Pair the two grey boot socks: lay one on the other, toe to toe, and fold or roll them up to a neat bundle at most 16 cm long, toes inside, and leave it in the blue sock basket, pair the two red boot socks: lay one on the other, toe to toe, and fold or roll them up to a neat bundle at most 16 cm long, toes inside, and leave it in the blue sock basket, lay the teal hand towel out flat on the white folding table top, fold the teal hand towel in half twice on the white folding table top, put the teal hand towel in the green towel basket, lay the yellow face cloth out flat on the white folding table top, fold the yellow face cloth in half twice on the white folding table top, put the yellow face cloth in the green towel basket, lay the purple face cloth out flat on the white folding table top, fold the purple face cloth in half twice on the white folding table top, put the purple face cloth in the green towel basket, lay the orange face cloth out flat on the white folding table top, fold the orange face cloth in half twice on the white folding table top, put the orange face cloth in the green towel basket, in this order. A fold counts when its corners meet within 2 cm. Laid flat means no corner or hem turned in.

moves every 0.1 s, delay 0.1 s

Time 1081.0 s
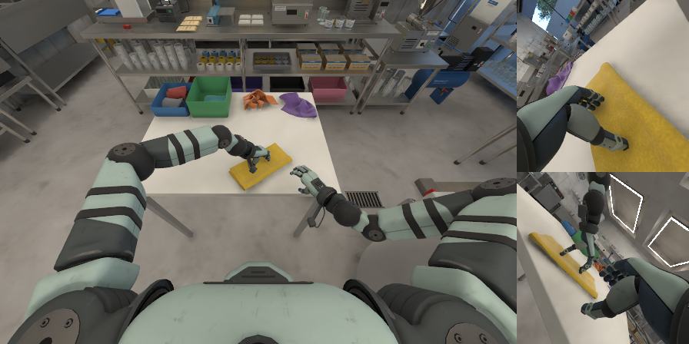C556 R531637333471581552461441571056t513505605i518573606m503573605r489574603e607573283 L497650364500600500427500431075t513504604i517417605m503416605r490417602e423580312 E500556

L499501494500482501500i501500500m500502500
L500501494500482501500
L499501494500483500500
L499501494499484500500m500502500
L499501494499485500500
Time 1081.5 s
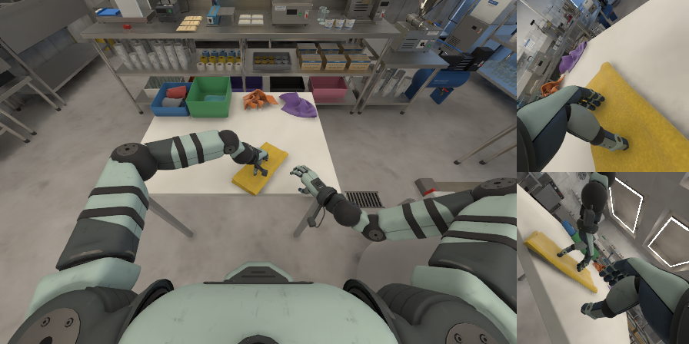C556 R531637333471581552461441571056t513505605i518573606m503573605r489574603e607573283 L496650362500600501452501412075t513504604i518417605m504417605r490417602e425580313 E500556

L499501494500485500500
L499501494500485500500e510505502
L499501494500485501500i499500500e513507502
L499501494499485501500t501501501i499500501
L499501494499485500500
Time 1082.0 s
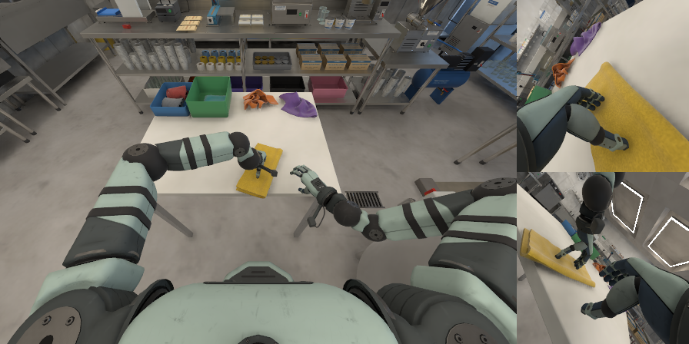C556 R531637333471581552461441571056t513505605i518573606m503573605r489574603e607573283 L497650359500600500477500403075t513504604i518417605m504417605r490417602e430582313 E500556

L499501494500485500500
L499501495500486500500
L499501496500491500500t500496501i500499500m500502500r500502500
Lt500489502i500503501m500504501r500504500
Lt500482501i500507501m500506500
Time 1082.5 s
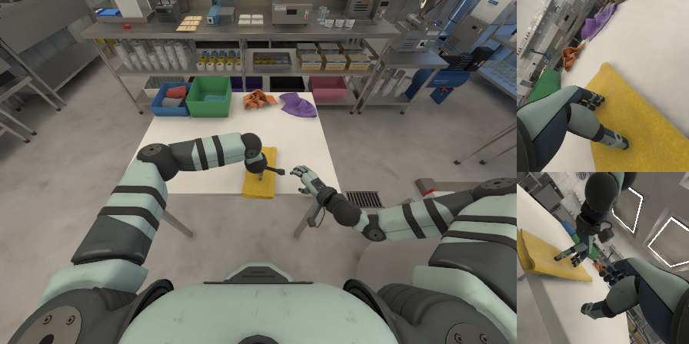C556 R531637333471581552461441571056t513505605i518573606m503573605r489574603e607573283 L497650358500600501497501400073t513503605i518417606m504417605r490418602e436582314 E500556

hold
hold
Lt500495499m500503500r500503500
Lt500501499i500501499r500504500
L499502499t500505499i500500499
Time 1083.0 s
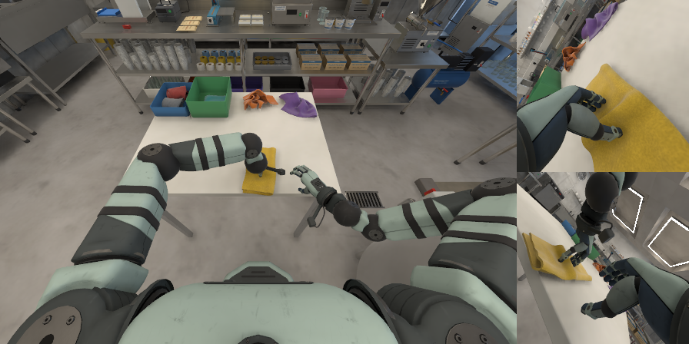C556 R531637333471581552461441571056t513505605i518573606m503573605r489574603e607573283 L497650358500600500498500400053t513488606i518423607m504423605r490422602e437582314 E500556

Lm500502500r500504500
Li500501499m500503500r500505500
hold
Lt500502499
Lm500502500r500502500
L499502498500499500500i500501500m500503500r500502500
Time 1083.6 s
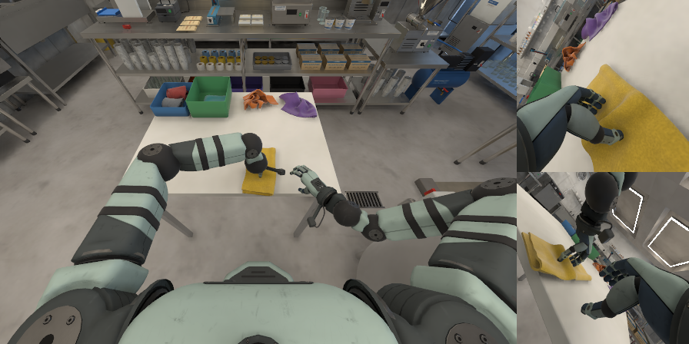C556 R531637333471581552461441571056t513505605i518573606m503573605r489574603e607573283 L497650358500600500498500400055t512492605i518423605m504425605r490428602e437582314 E500556

Li500502500r500503500
L499503498501500500500m500504500
L499503498502500500500r500502500
L499503498501499500500r500502500
L500503497500497500500t500499500i500501500
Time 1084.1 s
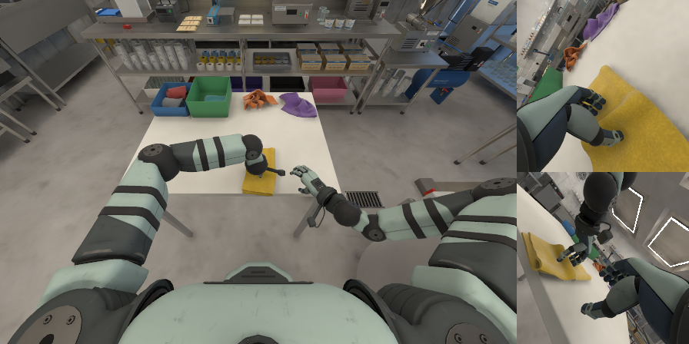C556 R531637333471581552461441571056t513505605i518573606m503573605r489574603e607573283 L497650358500600503498503400054t512493604i518425605m504427605r490431602e437583314 E500556

L499503497500496500500e508497500
L499503497500495500500i500501500m500502500r500501500e508496501
L499503497500495500500i500502500m500503500r500502500e508496501
L499503496500495500500e509498500
L499503496501497500500e507495500
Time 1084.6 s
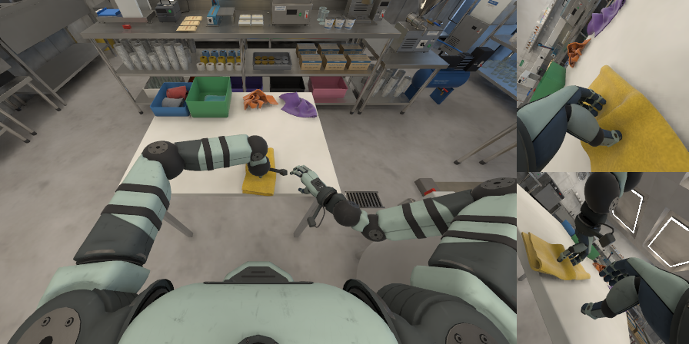C556 R531637333471581552461441571056t513505605i518573606m503573605r489574603e607574283 L497650357500600503506503400051t511491604i518426605m504429605r490433602e440581315 E500556

L499502495503498500500t502500500e505496500
L499502494504499500500i500501500e504496500
L500501493504500500500m500502500r500501500e504496500
L500501494505500501500t502501501i500502500m500503500r500502500e506496501
L499501494505500501500e506496500
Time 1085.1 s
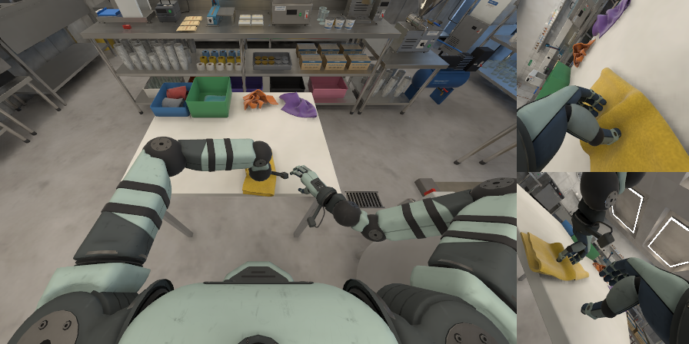C556 R531637333471581552461441571056t513505605i518573606m503573605r489574603e607574283 L497650355500600509508509401047t511488604i518427605m504431605r490434603e443578315 E500556

L499501494504500500500t501501501e504496500
L499501494503500500500i500501500r500501500e505495500
L499501494503500500500t500502500i500502500m500502500r500502500e506495500
L499502493503500501500t500505500i500502500m500498500r500495500e508496501
R499499499 L500501493503500500500t500511500i500498500m500495500r500491500e507496501
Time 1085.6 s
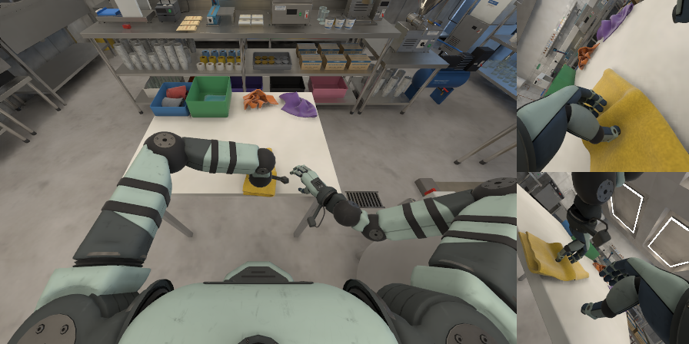C556 R531636333471581552461441571056t513505605i518573606m503573605r489574603e607573283 L497649353499599515508515401040t513484604i518430605m504433605r490437603e445574315 E500556

L500501494503500500500t500517500i500494500m500491500r500488500e507497501
L499501495t501522499i500491500m500489500r500488500e505498500
Lt501524498i500492500m500489500r500488499e503499500
Lt501523497i500494500m500492500
Lt501517496i500495500
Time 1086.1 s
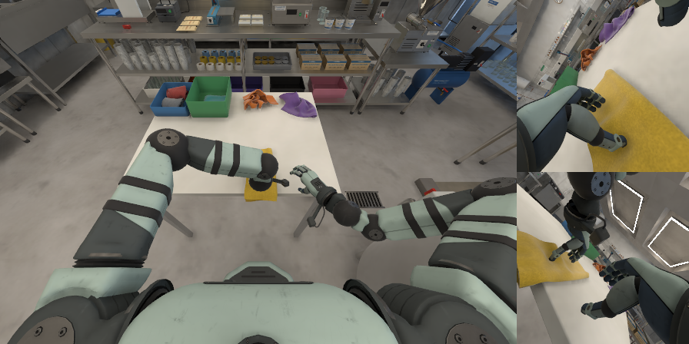C556 R531637334471581552461441571056t513505605i518573606m503573605r489574603e607573284 L497649352499598518508518402071t513504604i518421605m504420605r490419602e447572315 E500556

hold
Lt501505498
L499503498t501500500
Lt501497501
Lt501495502
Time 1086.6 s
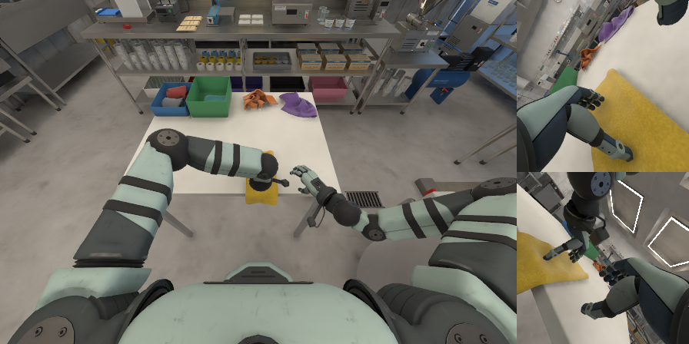C556 R531637333471581552461441571056t513505605i518573606m503573605r489574603e607573283 L497649352499598518508518402081t513515601i518417605m504417605r490417602e447572314 E500556

Lt501493503
Lt501492503
Lt501491503
Lt501489503
Lt501488503
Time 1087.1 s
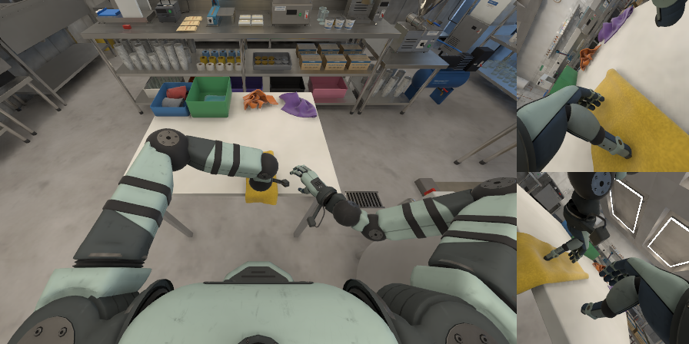C556 R531637334471581552461441571056t513505605i518573606m503573605r489574603e607573284 L497649352499599517508517402081t512513602i518417605m504417605r490417602e447572315 E500556

Lt501487503
Lt501488503
Lt501488502
hold
Lt501490502
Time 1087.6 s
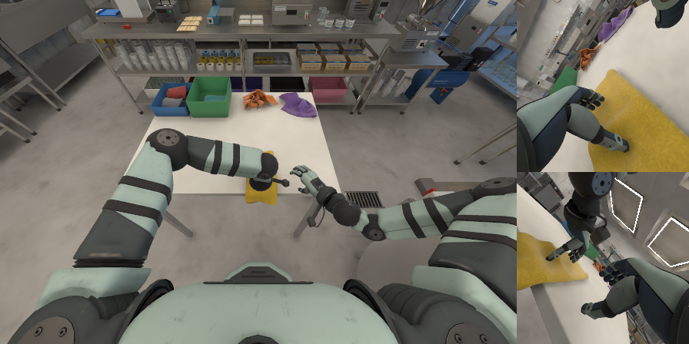C556 R531637334471581552461441571056t513505605i518573606m503573605r489574603e607573284 L497649352499599517508517402076t512505605i518417605m504417605r490417602e447571315 E500556

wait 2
Lt502493501
Lt502494501
hold
Lt502495500
L498504500501500500500
L498506500498500500500t502496500
L498506500495500500500e500496500
L498507500494501500500t501497501e499495500
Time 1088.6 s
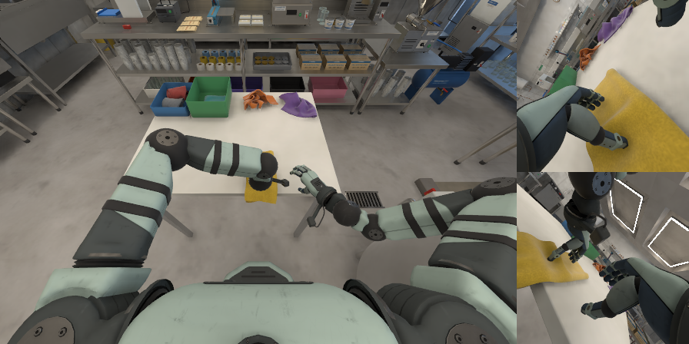C556 R531637334471581552461441570056t513505605i518573606m503573605r489574603e607573284 L497649352499599515508515401073t513502605i518417605m504417605r490417602e447571315 E500556

L499507500494501500500e499495499
Re502501499 L499507500493501500500t500498501
L499507500494501500500t500499500
L499506501497501499500
L499505503t499500500
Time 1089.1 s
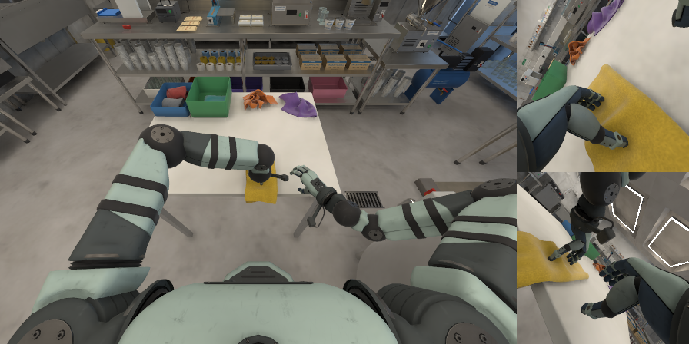C556 R531637334472581552461441571056t513505605i518573606m503573605r489574603e607574283 L497650352499600502506502400072t513502605i518417605m504417605r490417602e445569315 E500556

L498505504501501500500t500500501
L498505505
L498505505500501500500
L498505504m500499501
L498504505500501500500
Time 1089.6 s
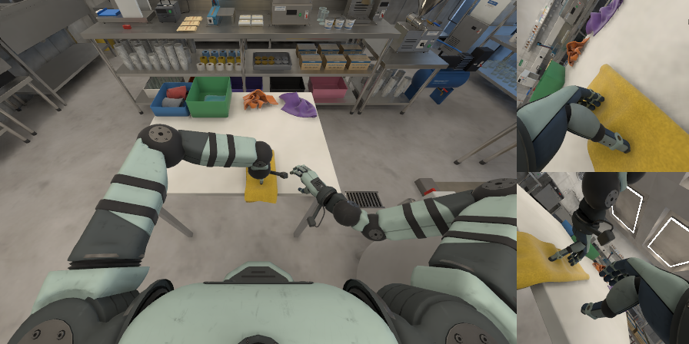C556 R531636334471581552461441570056t513505605i518573606m503573605r489574603e607574284 L497650354500600502505502400078t513508604i518417605m504418605r490417602e445569315 E500556

L498504505t499493501
Lt499492500
Lm499498500
Lt500493500
Lt500494501
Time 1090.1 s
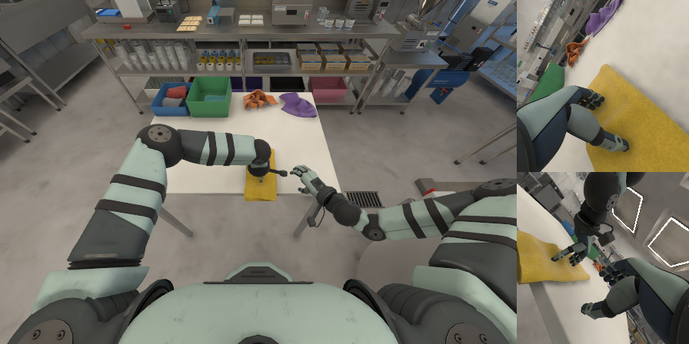C556 R531636334471581552461441571056t513505605i518573606m503573605r489574603e607574284 L497650356500600502504502400075t512505604i518417605m503418605r490417602e444569315 E500556

hold
Lt501497501
Lm500498500
L498502499t501498501
L498495499500501500500
L498491499500502500500
L498492499t500500501
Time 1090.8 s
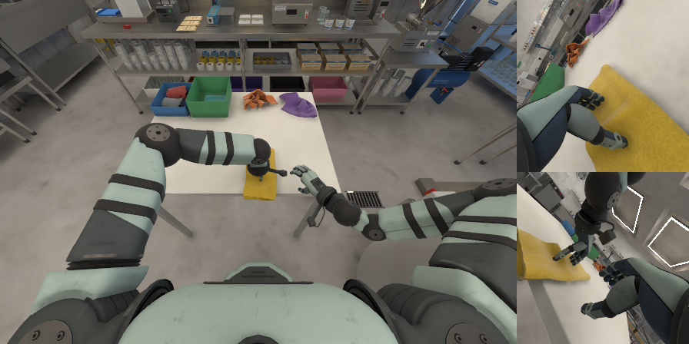C556 R531637334471581552461441571056t513505605i518573606m503573605r489574603e607574283 L497649356499600502503502400073t513502605i518417605m503416605r490417602e444568314 E500556

Lt500502500m500501500
Lt500503499
L500499499
Lm500501500
hold
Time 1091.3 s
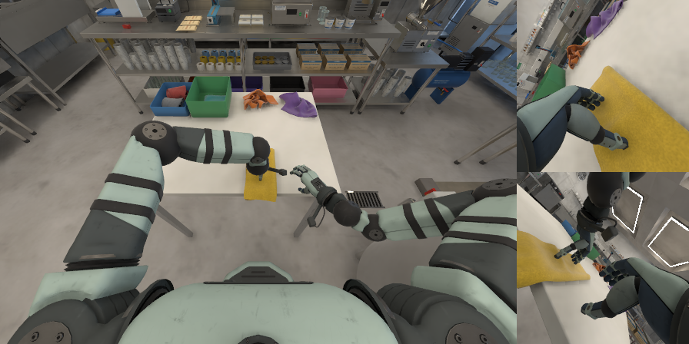C556 R531636333471581552461441571056t513505605i518573606m503573605r489574603e608574283 L497648356500600502502502400075t513504605i518417605m503416605r490417602e443566314 E500556

hold
L499500500
hold
hold
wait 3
R497500498 L499495498t500496500i500503500m500503500r500504500
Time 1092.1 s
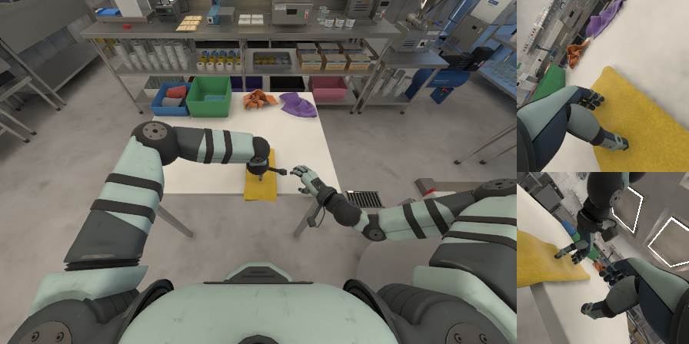C556 R531636333471581552461441571056t513505605i518573606m503573605r489574603e608574283 L497648356500600502502502400075t513504604i518417605m503417605r490417602e443566314 E500556

R496500497 L499491498501501499500t500494500i500506500m500505500r500506500
R493500496501500501500 L498486497502503499500m500505500r500506500
R491501495 L497483496504504499500t500494500i500505500m500505500r500506500
R489502494501499501500 L496486494507508499500i500505500m500505500
R488502494502500501500 L495492491510512498500i500502500m500501500
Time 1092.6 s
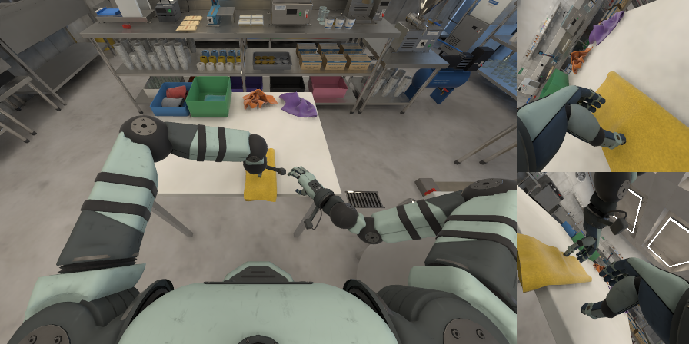C556 R528637332471580552461440570056t513505605i518573606m503573605r489574603e606576285 L496642355501600506497506400062t513497604i517424605m503423605r490424602e441563314 E500556

R488501494502500501500 L492496487511514497500t500491500i500505500m500502500
R489501495502500501500 L490496484511515497500t500499500i500501500m500501500
R489501495 L490497482512515497500m500502500
R489502495 L490498480511514497500
R488502495502500501500 L491499479510514497500
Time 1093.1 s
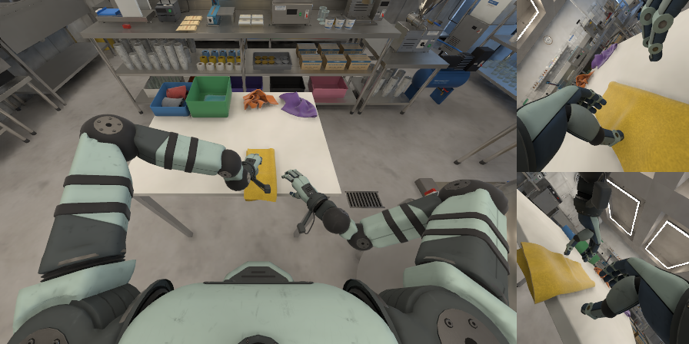C556 R522638330469578554462438568056t513505605i518573606m503573605r489574603e603583288 L493640348509596525473527408055t513493604i517427605m503426605r490426602e426561312 E500556

R488502494e493518503 L491499480510514496500t500501500e461507488
R489502494502500501500e495517500 L494499482509510496500e469512489
R491502495e495516499 L495499484508506496500e481514494
R492502495502500501500e495515499 L498501485507504496500e491515498
R492502495e495515499 L498500486506503496500e499516500
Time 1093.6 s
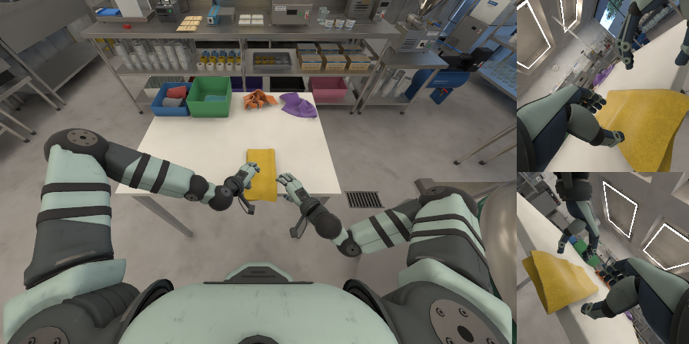C556 R517640328468576556463435567056t513505605i518573606m503573605r489574603e599592290 L489640339520590538459543419056t513494604i517427605m503426605r490426602e411565307 E500556

R491502494502500501500e494516499 L498500486506502496500e503522503
R490502494e493517499 L496500486507502496500e507534504
R489503493502500501500e493518498 L496503484507502496500e505545502
R489503493e492517498 L496503484507501496500e499552495
R490503492e492517498 L497503483508501496500e490556484
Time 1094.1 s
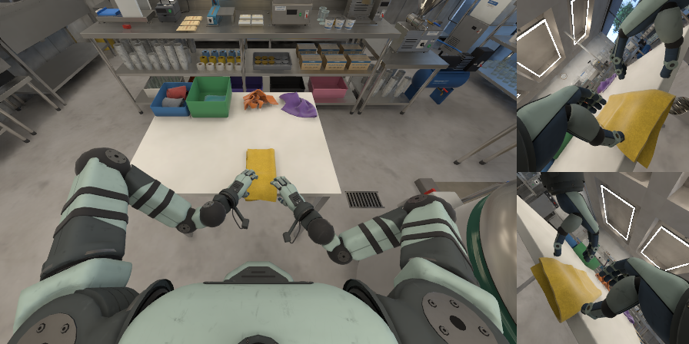C556 R512641325467574559464433565056t513505605i518573606m503573605r489574603e596601289 L487641332527585546459553425056t513495604i517427605m503426605r490426602e411579308 E500556

R489505491502500501500e491521495 L497505481510501495500e479565469
R486508490503500502500e490527491 L496508478512502493500e476564458
R488513492504500502500e492526488 L496513483512501493500e483549462
R493518496504500502500e495521486 L498517491511501494500e492533473
R497522499504500502500e498517486 L501521497508501496500e497523480
